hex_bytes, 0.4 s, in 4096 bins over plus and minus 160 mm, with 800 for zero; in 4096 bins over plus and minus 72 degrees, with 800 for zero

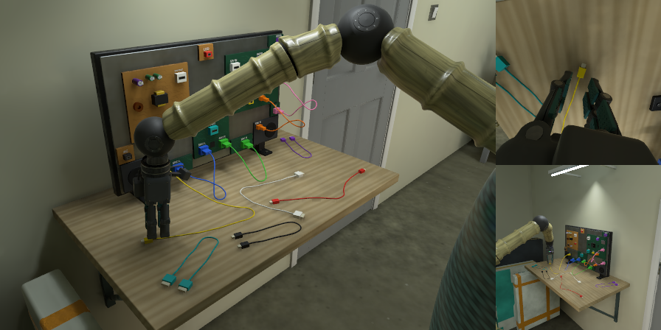R -212 547 754, -7 100 -2, -32 -1 95, 32. Camera 589, 1 45 89, 100 -1 0

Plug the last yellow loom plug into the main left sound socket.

7E77F58F37FF80980ACDF
